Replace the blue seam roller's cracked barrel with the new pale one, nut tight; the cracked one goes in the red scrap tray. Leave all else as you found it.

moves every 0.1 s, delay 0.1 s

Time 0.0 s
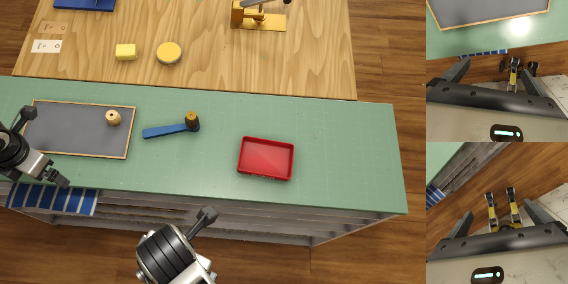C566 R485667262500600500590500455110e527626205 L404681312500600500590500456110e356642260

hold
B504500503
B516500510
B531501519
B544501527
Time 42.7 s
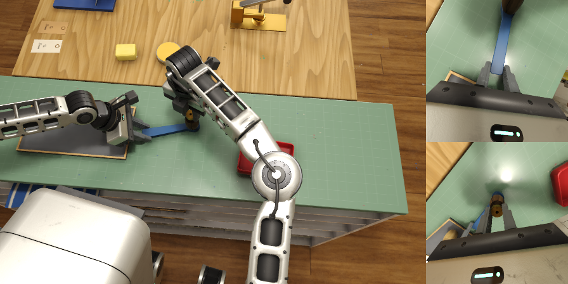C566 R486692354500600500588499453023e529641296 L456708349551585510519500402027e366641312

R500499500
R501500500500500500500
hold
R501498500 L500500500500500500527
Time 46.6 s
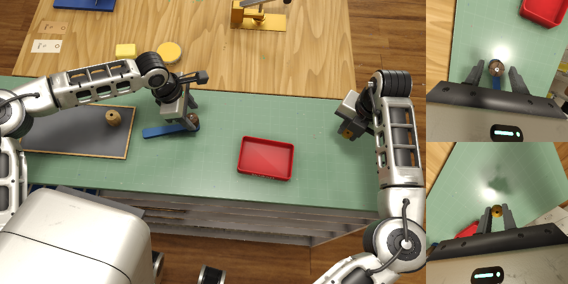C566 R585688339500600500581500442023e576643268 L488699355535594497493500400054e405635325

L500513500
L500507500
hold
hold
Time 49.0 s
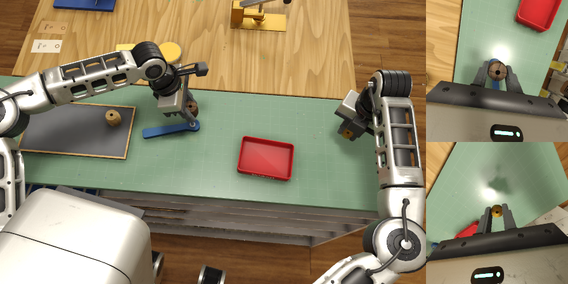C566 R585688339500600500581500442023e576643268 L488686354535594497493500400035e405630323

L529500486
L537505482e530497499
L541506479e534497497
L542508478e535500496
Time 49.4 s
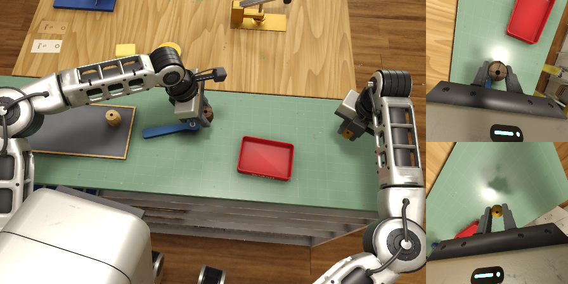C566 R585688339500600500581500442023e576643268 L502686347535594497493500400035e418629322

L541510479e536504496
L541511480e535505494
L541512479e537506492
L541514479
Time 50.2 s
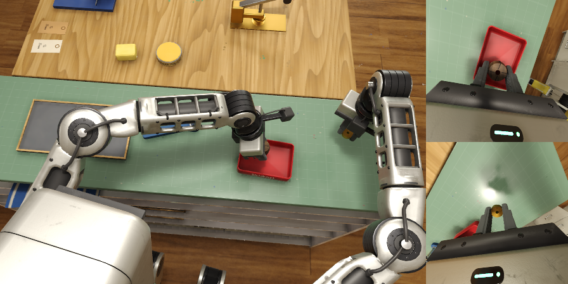C566 R585688339500600500581500442023e576643268 L535696330535594497493500400035e446635315

L503500499
hold
hold
L500506500
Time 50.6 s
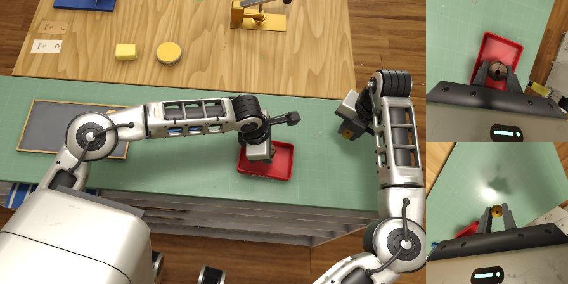C566 R585688339500600500581500442023e576643268 L536696329535594498493500400035e447636315

L499513500
L499518500e501506502
L500520500e502507501
L500516500e502506501
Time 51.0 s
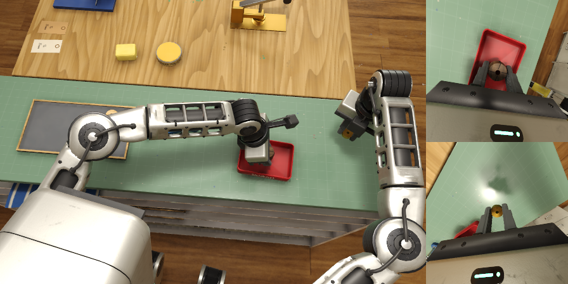C566 R585688339500600500581500442023e576643268 L536702329535594498493500400035e447638315

L500510500
L500505500
L500502500500500500513
L500501500
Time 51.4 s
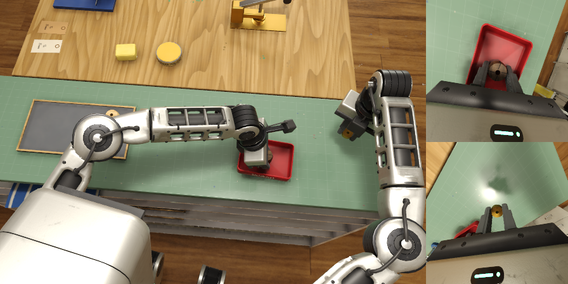C566 R585688339500600500581500442023e576642268 L536706329535594498493500400036e448640316

hold
hold
hold
hold
L500490500
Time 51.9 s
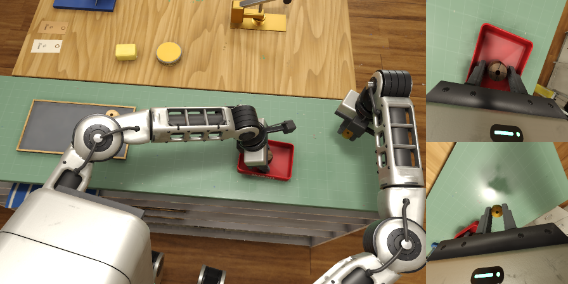C566 R585688339500600500581500442023e576642268 L536706329535594498493500400048e448640316

L499480500
L497471501
L492468502500499501508
L478476506499498503500e483482502
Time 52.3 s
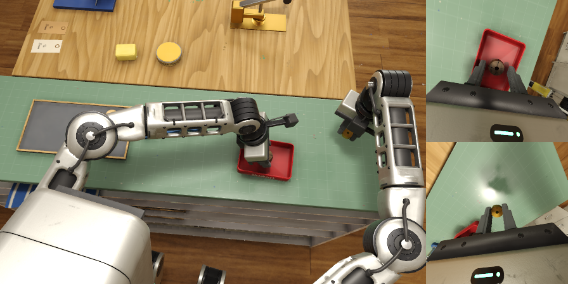C566 R585688339500600500581500442023e576642268 L534695330535594498494500400056e445634315

L465488509498497504500e473483506
L455494513498496504500e465485509
L451496513499495505500e462486508
L450496513499494506500e462489506
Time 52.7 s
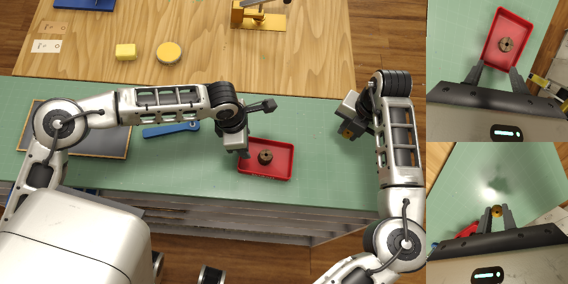C566 R585688339500600500581500442023e576642268 L516691335529596498500498400056e431627319

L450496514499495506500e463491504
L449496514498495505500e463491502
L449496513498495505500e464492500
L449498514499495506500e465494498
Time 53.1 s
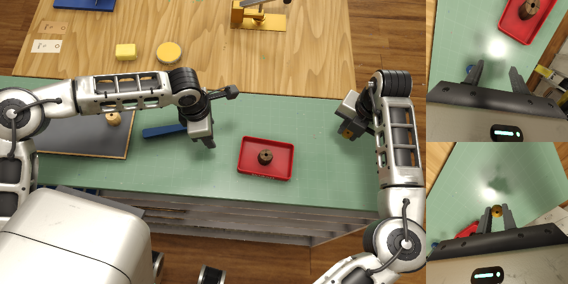C566 R585688339500600500581500442023e576643268 L497689340523597498507496400056e418624320

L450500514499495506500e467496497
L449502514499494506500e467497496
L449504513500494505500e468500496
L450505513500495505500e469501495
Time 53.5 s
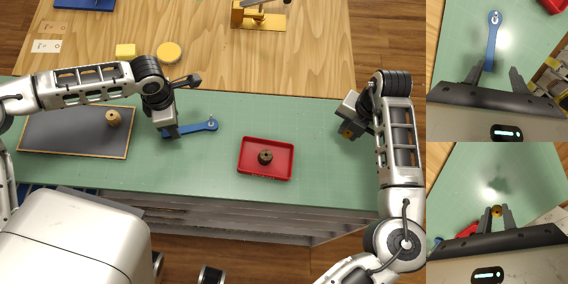C566 R585688339500600500581500442023e576643268 L474689347515599499516496401056e403622319

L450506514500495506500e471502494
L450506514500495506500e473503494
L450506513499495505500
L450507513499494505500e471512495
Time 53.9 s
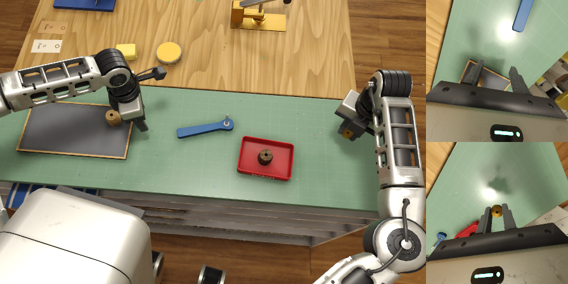C566 R585688339500600500581500442023e576643268 L452692353507600500524498403056e389623317

L452506513500494505500e474513495
L463505510501496504500
L476503507501498503500
L488501504500499502500e495505499
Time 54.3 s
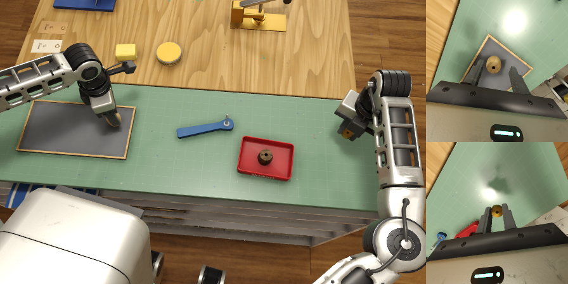C566 R585688339500600500581500442023e576643268 L433695358501600500531500405056e377628314

Le498504501
hold
hold
hold
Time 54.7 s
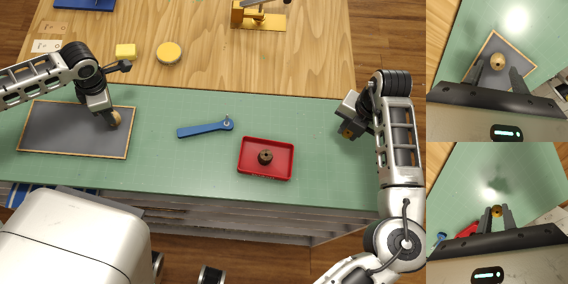C566 R585688339500600500581500442023e576642268 L432695359500600500531500405056e376629314

hold
L501507499
L501515498
L500520499
L500521500
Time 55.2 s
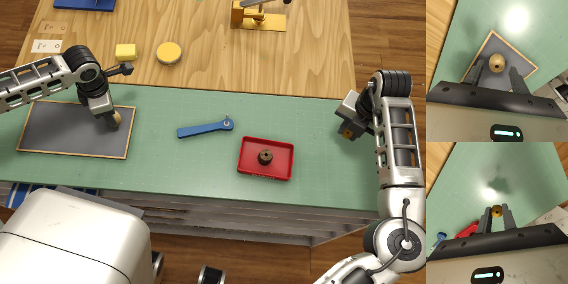C566 R585688339500600500581500442023e576642268 L432698358500600500531500405056e376630315

L500517500
L500510500
L500505500e499507502
L500503500e497508501
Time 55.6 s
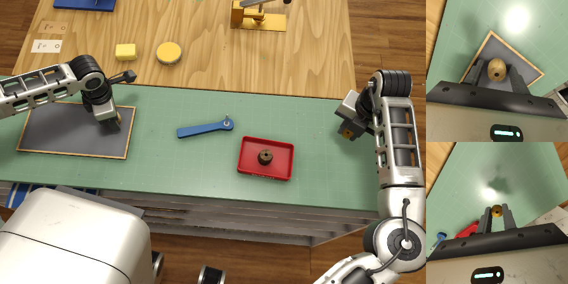C566 R585688339500600500581500442023e576643268 L432705358500600500531500405056e376634316

hold
hold
hold
L500500500500500500460
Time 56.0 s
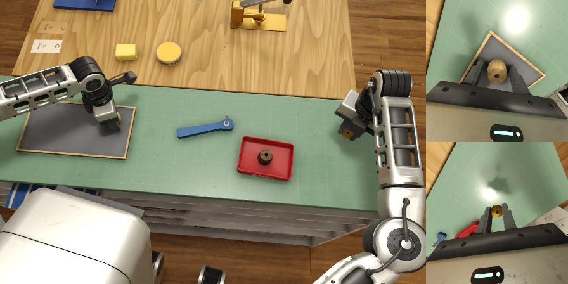C566 R585688339500600500581500442023e576643268 L432706358500600500531500405056e375636316

L500500500500500500460
L500500500500500500462
hold
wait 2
L502490500
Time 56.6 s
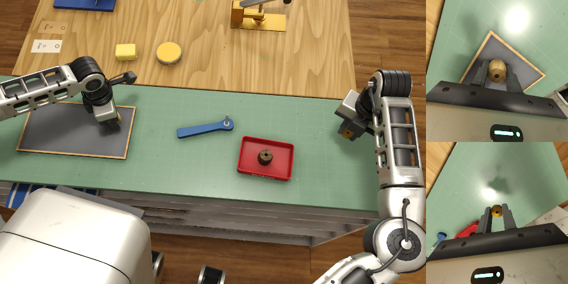C566 R585688339500600500581500442023e576643268 L432706358500600500531500405036e375636316

L507481500500501500500
L520478499500504500500
L533480498500507501500
L543481498500509501500e534488510
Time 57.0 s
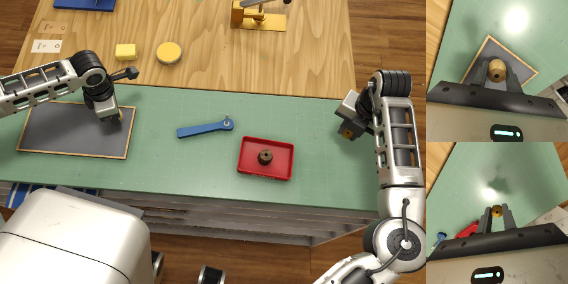C566 R584688339500600500581500442023e576643268 L436699358500600500529500404036e378633317

L548482497500510500500e538489510
L550483497500510499500e540492509
L550485497500510499500e542494507
L550487498500510500500
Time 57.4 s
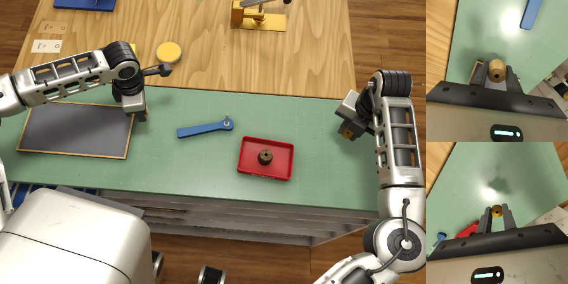C566 R585688339500600500581500442023e576643268 L457691357500600500515500401036e395629321

L550488497500510500500
L548490497500510500500
L542493498501509499500e540501499
L529502499501506499500
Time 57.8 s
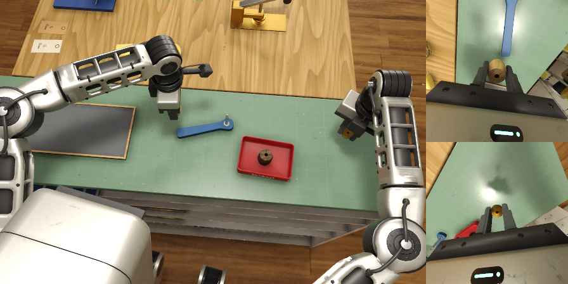C566 R585688339500600500581500442023e576643268 L478686355499600499499499400036e415629322

L515509499500503500500
L506509500500501500500
hold
hold
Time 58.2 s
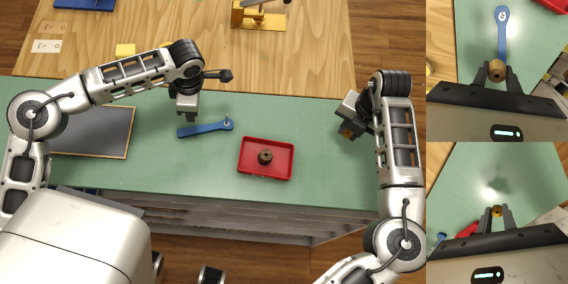C566 R585688339500600500581500442023e576643268 L487688355500600500493500400036e423631322

hold
L507500500
L515500500
L525500500
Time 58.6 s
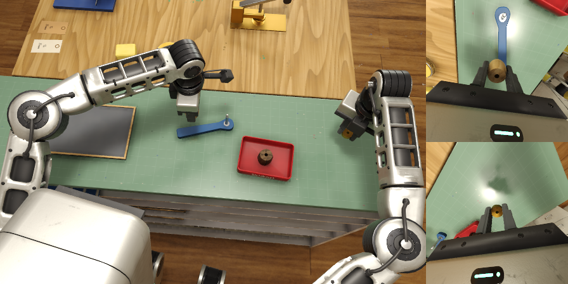C566 R584688339500600500581500442023e576643268 L489688355500600500493500400036e426631322

L532500501
L536500501
L535500501
L528500500
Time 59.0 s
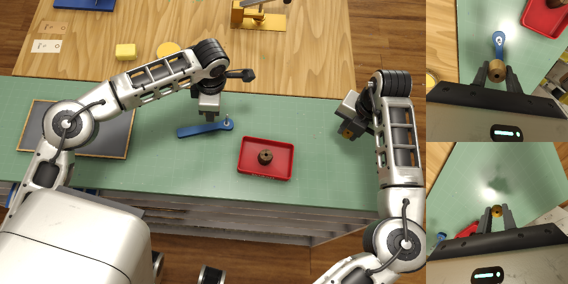C566 R585688339500600500581500442023e576643268 L503688355500600499493499400036e444637317

L519500500
L509500501
hold
hold
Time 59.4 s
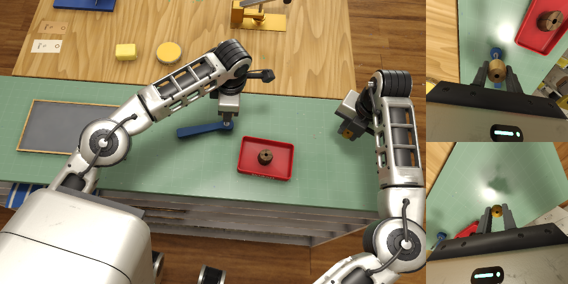C566 R585688339500600500581500442023e576643268 L510688355500600500493500400036e452640313

hold
L501503501
L501507501
L501509501
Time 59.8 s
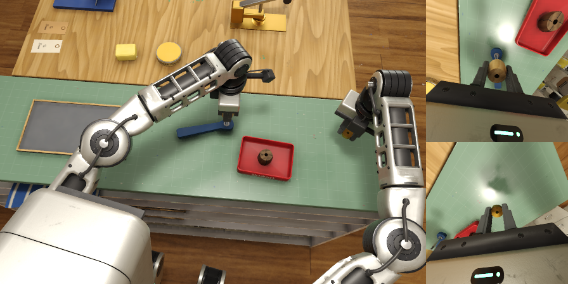C566 R585688339500600500581500442023e576643268 L510689355500600500493500400036e452641313

L500509501
L500509500
L500508500
hold
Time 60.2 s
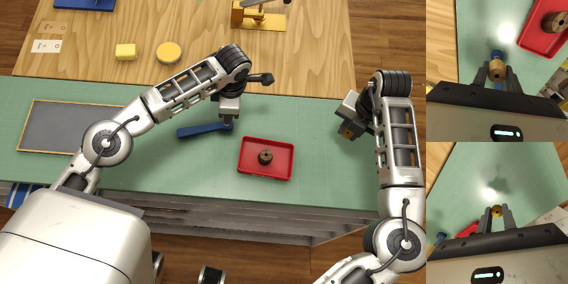C566 R585688339500600500581500442023e576643268 L510693355500600500493500400036e452642314

hold
L500500500
hold
L500501500
L500506500e498499500
L500512500
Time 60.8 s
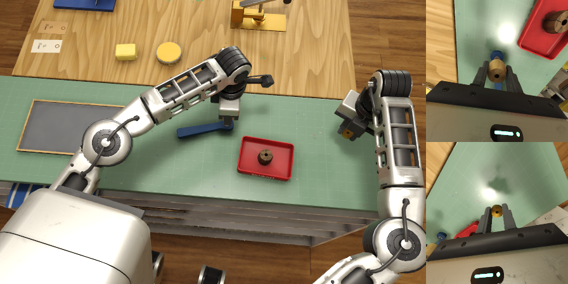C566 R585688339500600500581500442023e576643268 L510694355500600500493500400036e452643314

L499516500
L499518500
L500515500
L501509500
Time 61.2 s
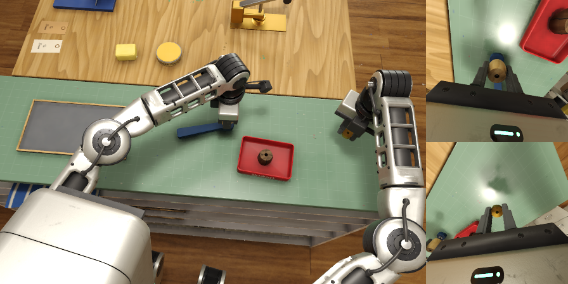C566 R585688339500600500581500442023e576643268 L510701355500600500493500400036e450645315

L500505500
L500503500500501500516
hold
L500500500500500500500
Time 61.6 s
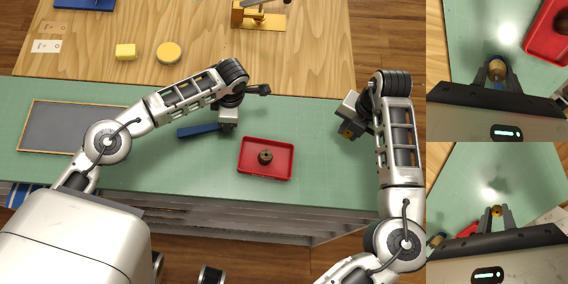C566 R585688339500600500581500442023e576643268 L510703355500600500493500400048e450646316

hold
hold
L500500500
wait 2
L500490500
L500478500
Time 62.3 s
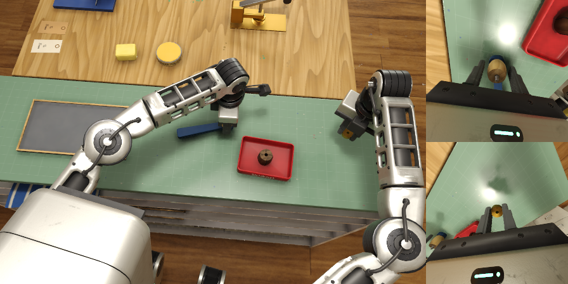C566 R585688339500600500581500442023e576643268 L510702355500600500493500400052e450645315

L499467499500500499500
L498463499500499498503
L491475499501497496500e477477507
L485491498501496493500e457478515
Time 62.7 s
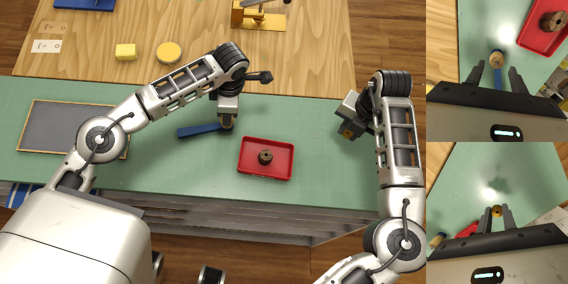C566 R585688339500600500581500442023e576642268 L509688355503600501495501400055e446637316

L481499497501496491500e450483516
L479502495502495489500
L473507494502493486500
L469512493501492484500
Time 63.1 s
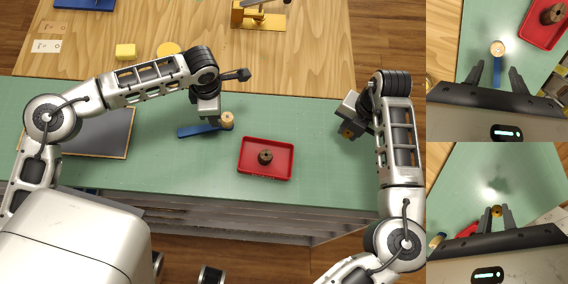C566 R585688339500600500581500442023e576643268 L499690353520598505504504400055e421632323

L465516492500492482500
L462520491500492480500e425512497
L466519492500493482500e436513492
L475513493500495487500
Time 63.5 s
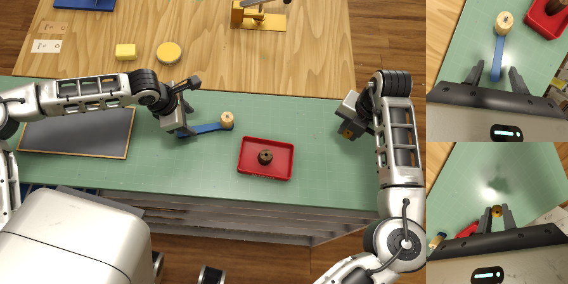C566 R584688339500600500581500442023e576643268 L483697350546588510517502401055e391636323

L487507496499497493500
L495503498499499497500
hold
hold
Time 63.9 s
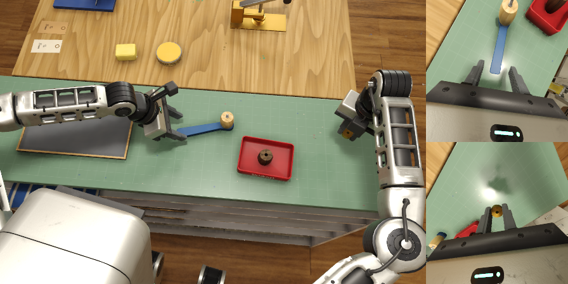C566 R585688339500600500581500442023e576643268 L480699349552585511520500402055e384638321

R491499502500498500500 L500506500
R481498504500494500500 L500512500
R467496507500490499500 L500516500
R456494509500488500500 L500516500
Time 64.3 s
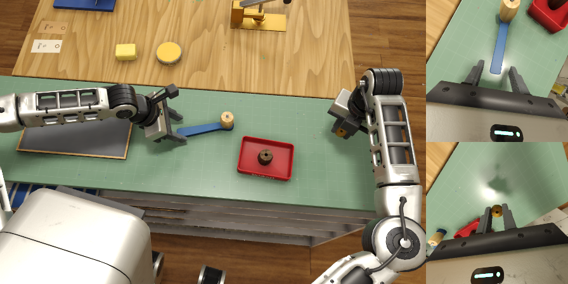C566 R579688340500600500585500447023e576642268 L480702349551585510520500402055e385639322

R451494510500486500500e488493511 L500512500
R451496510500485500500e485492515 L500507500
R451497510500485501500 L500504500
R450497510500486501500 L500503500
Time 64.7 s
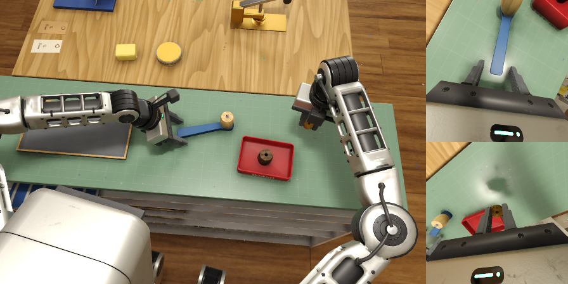C566 R558686345501600500594499466023e571640273 L480707349551585510520500402055e385642322

R450498510500486500500
R450499511500485500500
R450500511500485500500
R451502510500486500500
